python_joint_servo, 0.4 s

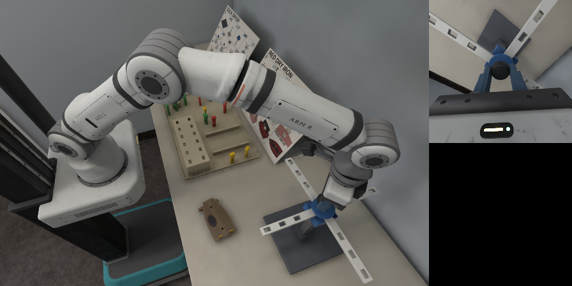R joints 33 46 65 0 69 -164, 621 -366 271, -1 1 -100, 76 65 0, 33. Torso joints 569. Base. Camera 305 -519 811, 16 60 -78, 95 -31 -4
arm.servo_j([0.579, 0.800, 1.138, 0.001, 1.212, -2.861])
arm.gripper.move(0.033)
torso.move(0.569)
base.move(0.000, 0.000, 0.000)

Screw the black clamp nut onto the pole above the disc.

arm.servo_j([0.582, 0.838, 1.111, 0.002, 1.200, -2.864])
arm.gripper.move(0.000)
